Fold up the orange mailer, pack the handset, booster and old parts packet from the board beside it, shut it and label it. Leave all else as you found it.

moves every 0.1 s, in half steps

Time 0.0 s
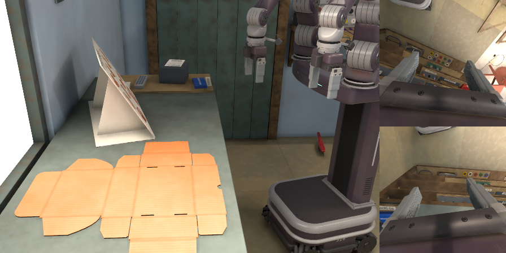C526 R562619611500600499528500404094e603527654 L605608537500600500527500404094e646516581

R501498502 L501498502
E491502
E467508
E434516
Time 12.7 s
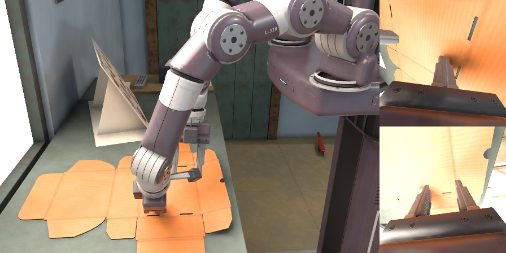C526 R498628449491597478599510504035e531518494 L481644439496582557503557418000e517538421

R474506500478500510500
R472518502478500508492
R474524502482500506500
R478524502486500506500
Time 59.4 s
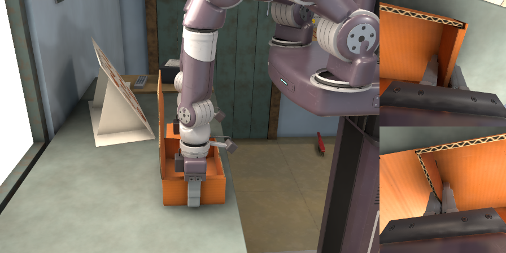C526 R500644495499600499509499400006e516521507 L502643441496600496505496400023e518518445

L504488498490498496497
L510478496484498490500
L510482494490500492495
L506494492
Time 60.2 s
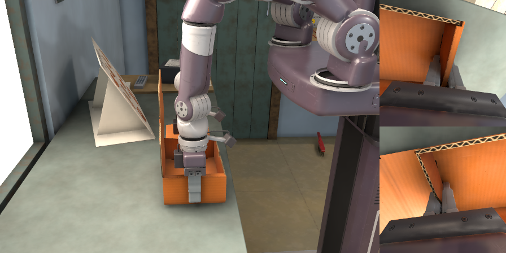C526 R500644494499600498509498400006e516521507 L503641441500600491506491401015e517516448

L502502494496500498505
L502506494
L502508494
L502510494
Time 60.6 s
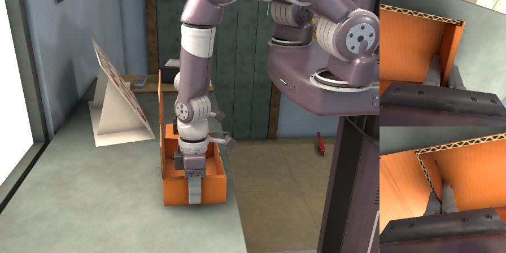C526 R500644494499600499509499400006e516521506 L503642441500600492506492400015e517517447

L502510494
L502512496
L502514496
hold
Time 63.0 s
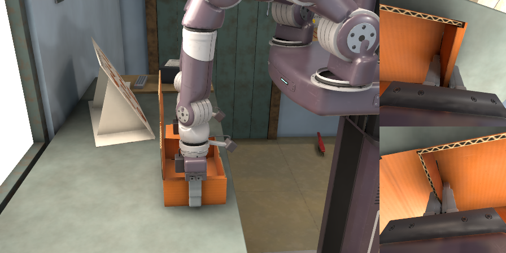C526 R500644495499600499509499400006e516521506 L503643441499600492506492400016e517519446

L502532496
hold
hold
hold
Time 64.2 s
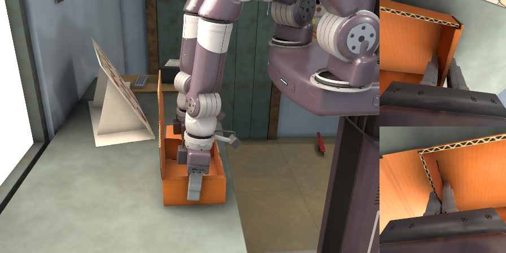C526 R500644495499600499509499400006e516521507 L501637441487599494507495400022e528514447

L502450506516502506493
L502468508514502502500
R506514506502500498524 L504490506510500500494
R506510506
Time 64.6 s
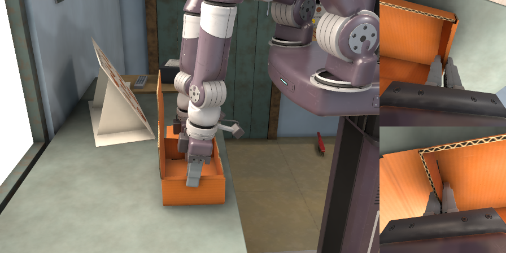C526 R500644495500600499509499400019e516521507 L501630442484599504506505400011e527506443

R506506506 L504500502502500500496
R504500506 L504502502
R504490504 L504504502
R502446502
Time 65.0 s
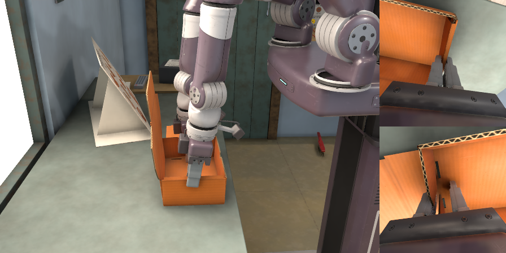C526 R500644495500600500509500400030e516520507 L501630442484599505506506400009e527506442

R498402496500500500497 L502504502500500500497
R498398490496492500500
R498414482490478500492
R498440468480454502500
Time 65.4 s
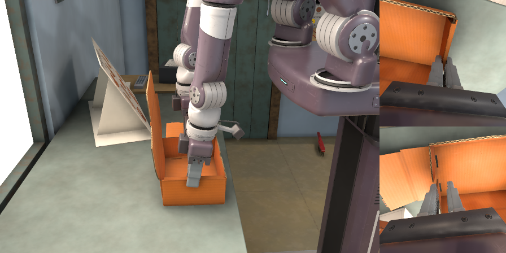C526 R500624493500600496516496401021e523503511 L501630442484599504505505400009e527506443

R500464456472434504493
R502478450468424510500
R504486448464420516495
R504494442462418522500
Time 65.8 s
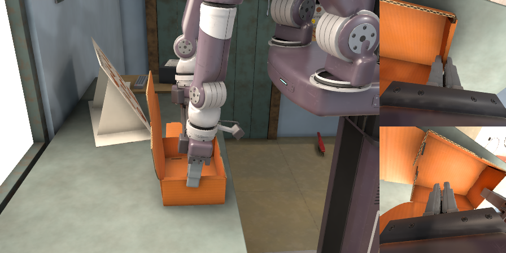C526 R500618482501596473566479428008e526501515 L501630442484599504505505400009e527506443

R504502434458418530500
R504512426452422536500
R504522422450428540492
R504532426456444536500
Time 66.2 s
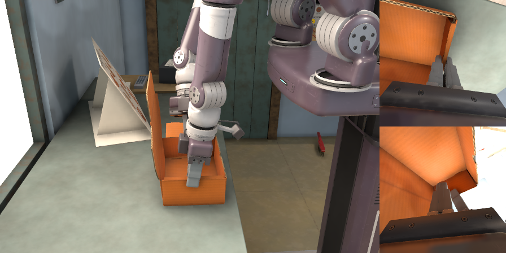C526 R501620468502585448596484478000e529514518 L501630442484599504505505400008e527506443

R506540434468460528500
R506550444480476518500
R504558452490490508500
R504560456
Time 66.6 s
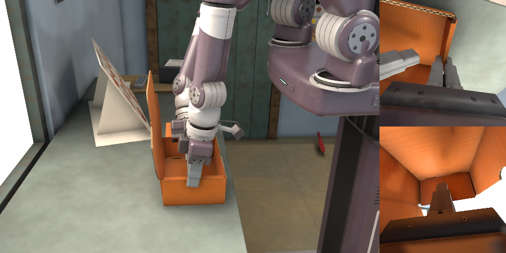C526 R502632453505573432600499506000e528531514 L501630442484599504505505400008e527506443

R504558458 L502502502502498500497
R504538474e508546488
Re510522500
hold
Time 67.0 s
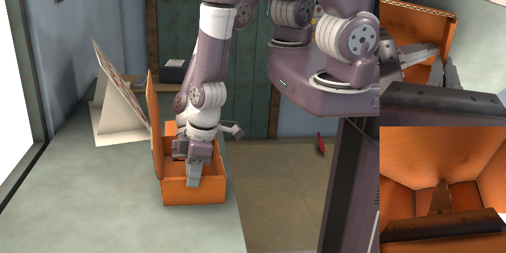C526 R502640446505573432600499506000e529541510 L501630442484599504506506400008e527506442

R500498502
hold
hold
hold
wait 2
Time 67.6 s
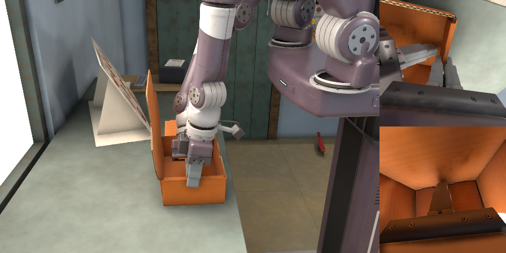C526 R502640447504573432600500506000e529541510 L501630442484599504506505400008e527506442

R502498504
hold
hold
hold
R502502492
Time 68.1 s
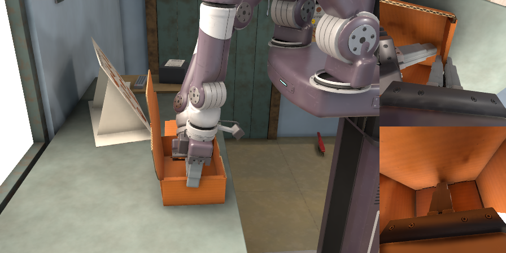C526 R502640447504573432600500506000e529541510 L501630442484599504506505400008e527506443

R502506484
R502506484
R502504490
R502506492
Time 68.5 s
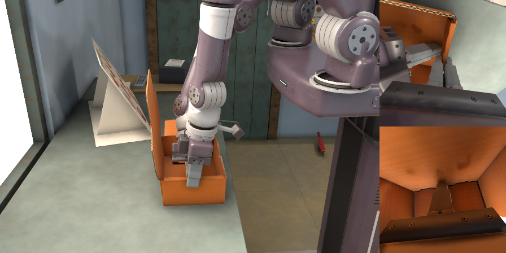C526 R502642444504573432600499506000e530543509 L501630442484599504506505400008e527506443

R502512492
R504514494
L502502504
hold
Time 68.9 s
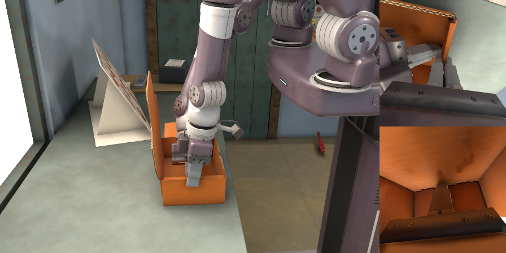C526 R502642444504573431600500506000e529543509 L501630442484599503506504400008e527507443

hold
L502500502504500500518
R504512494502500500500 L502496502504500500520
L504490502
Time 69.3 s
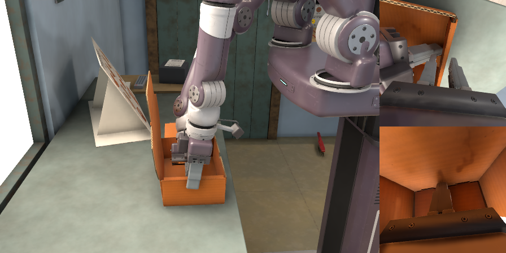C526 R502642444504573431600500506000e530543509 L501630442484599503506504400028e527506443

L502484500500500500500
L496476500496500498500
L488468500496500496500
L488468500496500494493
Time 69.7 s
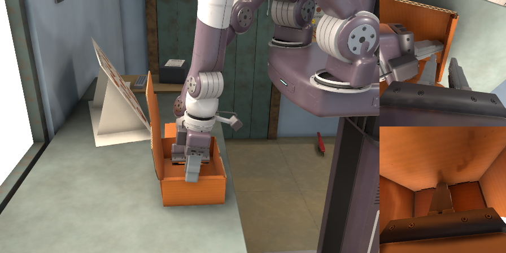C526 R502642444504573431600500506000e530543509 L500625442486599501506502400028e525501444

L494482500494500496500
hold
L502500500498500500493
L502504498
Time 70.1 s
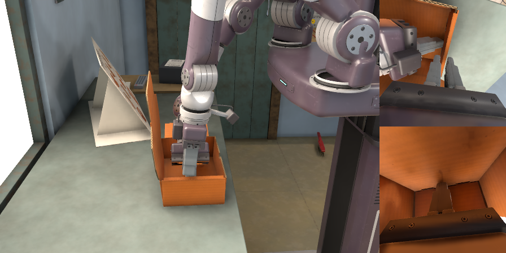C526 R502642444504573431600500506000e530543509 L499623443488599499506499400014e523499445

L500512498500500500495
L500514498
L502514500500500500497
L502512500
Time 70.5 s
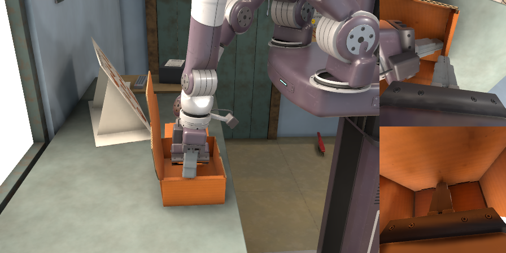C526 R502642444504573431600500506000e530543509 L499625442488599498506499400000e523501446

L502514498
L502518498
L502518498
hold
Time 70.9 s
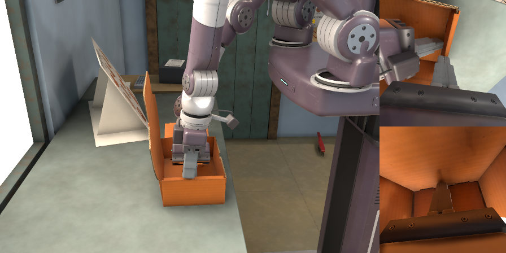C526 R502642444504573431600500506000e530544508 L499626443487599498506499400000e524502446

hold
L502518498
hold
L502520498
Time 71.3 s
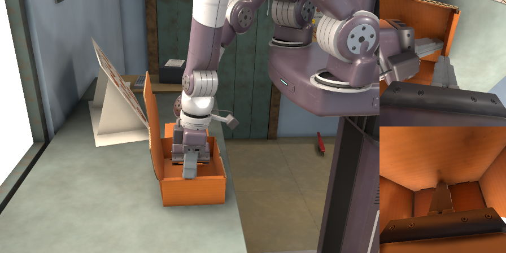C526 R502642444504573431600500506000e530544509 L499626443487599498506499400000e524502446

L502524498
L502526498
L502526498
hold
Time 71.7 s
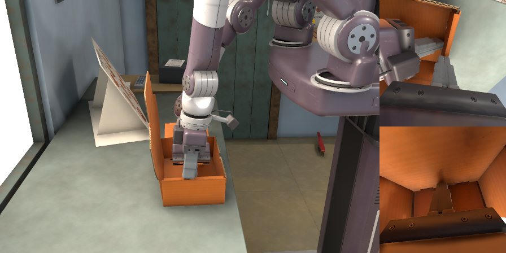C526 R502642444504573431600500506000e530544508 L499626443487599498506498400000e524502446

hold
L502528496
L502530496
hold
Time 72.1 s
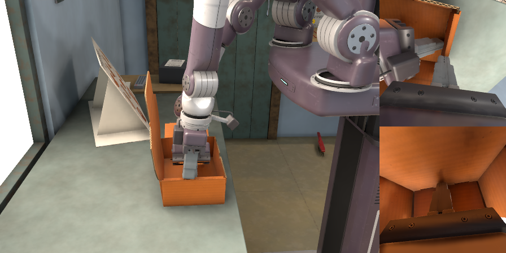C526 R502642444504573431600500506000e530544508 L499626443487599498506498400000e524503446

hold
hold
R502500508 L500516496
R502482522 L502506496
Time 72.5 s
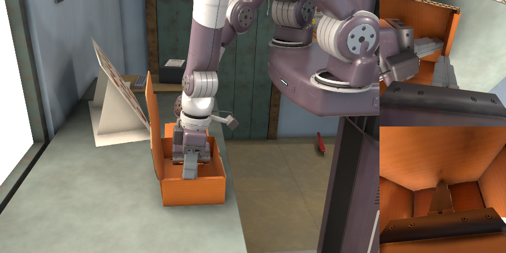C526 R502642444504573431600500506000e530543509 L499626443487599498506499400000e524502446

R498446544 L502504498
R498414564
R500410580504510492500
R498422588510522480500
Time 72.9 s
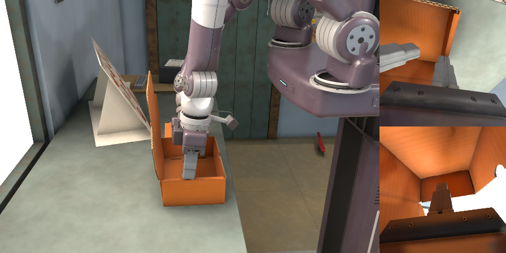C526 R502626457503574432600498502000e531527518 L499626443487599498506499400000e524502446

R496438598518538468500
R496452606524554456500e492416540 L502502498500500500512
R496470612524564452500 L510490498
R496484618524570454500 L518476498500500500531
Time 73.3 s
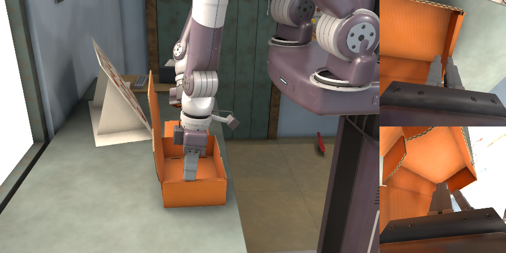C526 R500616480502582443589472463000e530509528 L500625442488599498506499400012e524501445

R498496622522574454500 L514480500
R498502622518574456500 L506496500
R496510622516568462500 L500532500
R496516620514560468500 L500564502500500500486
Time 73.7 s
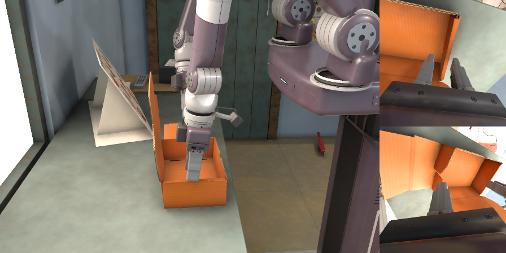C526 R498616507502589453545458421000e526503539 L501626442488599499506499400036e526502445

R498522620512546476500 L502572500
R498530616508532484500 L504562500500500500466
R498536610506526488500 L504540500
R496540596504522490500 L504534500
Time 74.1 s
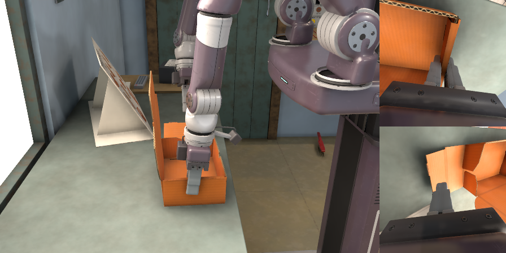C526 R497622532502591458515458411000e521506555 L501636442487599498507499400013e525512445

R496552558504516492500
R498562518504510494500e474552516 L504536500
R498476482500496502500 L498502496500500500500
hold
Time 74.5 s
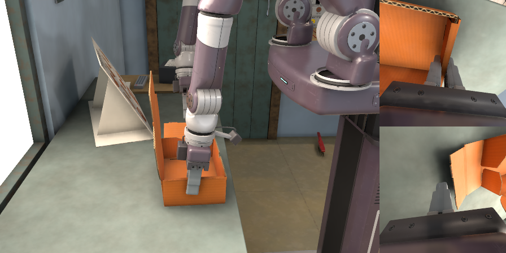C526 R496628539502591458508458410000e519510559 L501635442487599498507499400013e526512445

hold
hold
hold
R490520500502500498500 L502504500
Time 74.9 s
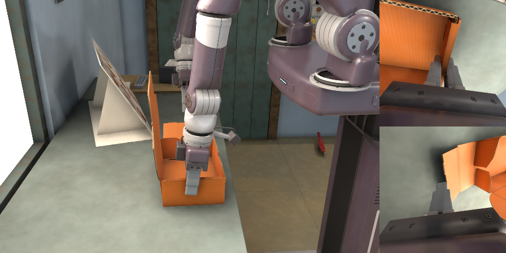C526 R497625538502591458510458410000e520508559 L500636441487599498507499400013e526512445

R480544498502502496500 L502508500
R488554486
R500550476
R504530482
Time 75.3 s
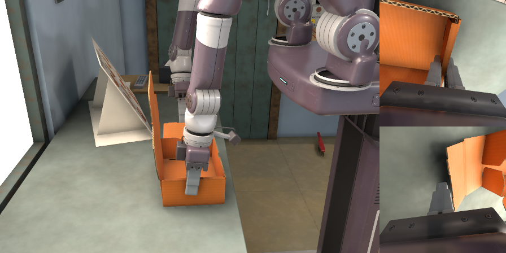C526 R494635535504591459508458409000e514518557 L500636441486599498507499400013e526512445

hold
R502500500502500500500
hold
hold
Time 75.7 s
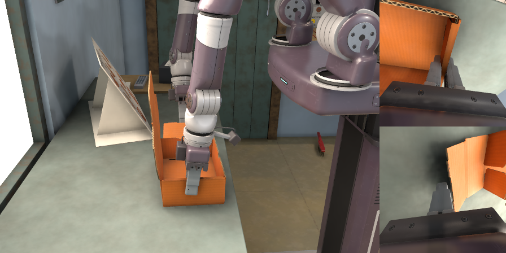C526 R494636534504591459508459409000e514519556 L500636441486599498507499400013e526512445

hold
hold
R500500496
hold
hold
R502498498
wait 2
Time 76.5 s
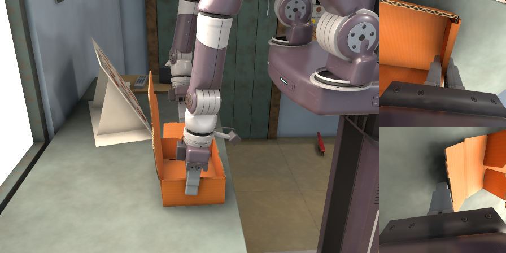C526 R494636534504591459508459409000e514519555 L500636441486599498507499400013e526512445

R500502492496500500500
R502500482492500500500
R502474474492500500500
R502444466494502500500
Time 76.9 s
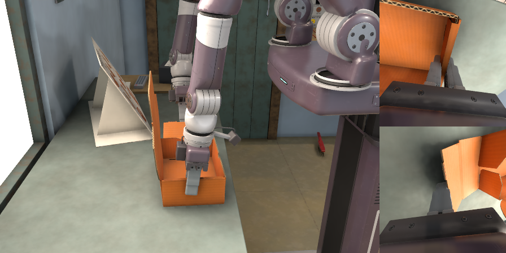C526 R494635531504590456508455411000e515518555 L500636441486599498507499400013e526512445

R504436450494502500500
R506446438492500500530
R506468440488498498500
R504488448484498498540 L502508500
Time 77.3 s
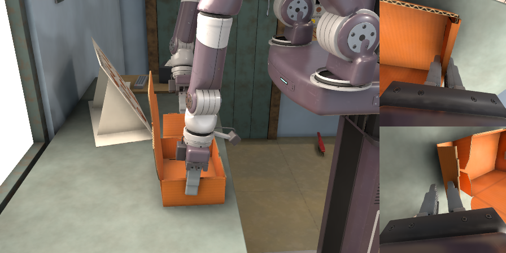C526 R495623519504587450508450414030e519510548 L500636441486599498507499400013e526512445

R504504454480500498540
R504512456474500498540
R504516456472500498524
R506516452476500498500
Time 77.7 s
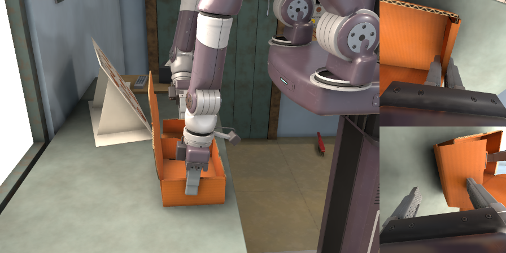C526 R496625509505576435507435424094e516517547 L500636441486599498507499400013e526512445

R506508444488500498493
R506500438500500500500
R506492444512500502493
R506490452520500502500
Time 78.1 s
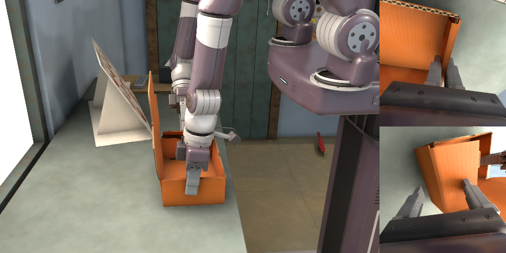C526 R497626496505575434506434425080e517518539 L500636441486599498507499400013e526512445

R504496466520500502493
R502504476522498502500
R502514484534498502493
R502522490548500502500
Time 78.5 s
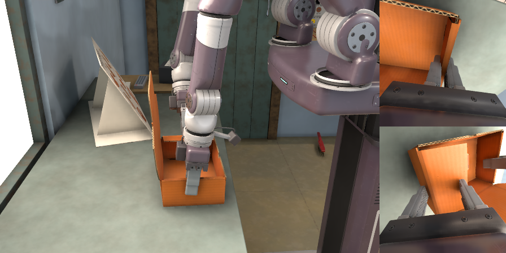C526 R498626490504587450508450414066e520513528 L500636441486599498507499400013e526512445

R500528496550500504493
R500532502546500504500
R498538502540500504493
R498538508536498502500
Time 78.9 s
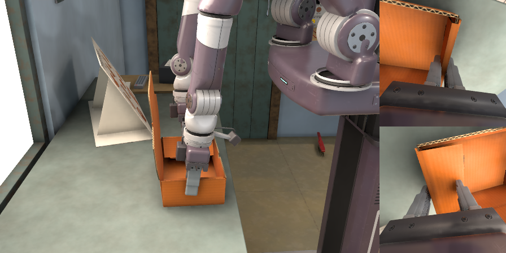C526 R498633491501599484508484402053e518512513 L500636441486599498507499400013e526512445

R500542510530498502494
R500538518530500502500
R500530518526500502493
R498516520520500504500
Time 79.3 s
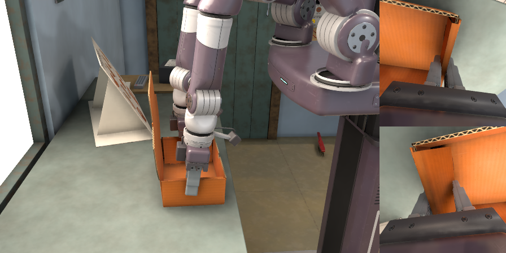C526 R498640493500600506509506401040e517518505 L500636441486599498507499400013e526512445

R498508518512500502493
R498498520502500500500
R498482520496500500493
R500464514492500500500
